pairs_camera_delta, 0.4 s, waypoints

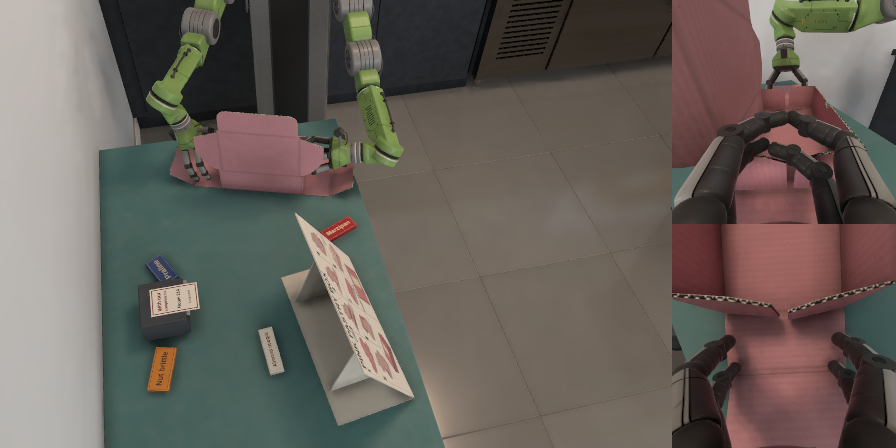R -385 -187 1873, 29 60 75, -9 80 -60, 107, tips 18 -62 147, 18 61 147, -18 61 147, -18 -62 147. L -106 -201 1814, -99 2 11, 6 -74 67, 0, tips 18 9 144, 18 -2 142, -18 -25 145, -18 -10 136. Base. Camera 1428, 4 -60 -80

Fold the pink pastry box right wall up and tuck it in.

R: position x=+1 y=+4 z=+6 rotation rx=-0.1 ry=+0.5 rz=-0.2 grip=+1 thumb thumb_x=+0 thumb_y=+0 thumb_z=+0 index index_x=+0 index_y=+0 index_z=+0 middle middle_x=+0 middle_y=-3 middle_z=+0 ring ring_x=+0 ring_y=+11 ring_z=+2 | L: position x=-3 y=+5 z=+5 rotation rx=+0.9 ry=+0.2 rz=+0.1 grip=+17 thumb thumb_x=+0 thumb_y=+8 thumb_z=+3 index index_x=+0 index_y=-15 index_z=+5 middle middle_x=+0 middle_y=+16 middle_z=+1 ring ring_x=+0 ring_y=+40 ring_z=+13 | base forward=+0 left=+0 turn_left=+0.0
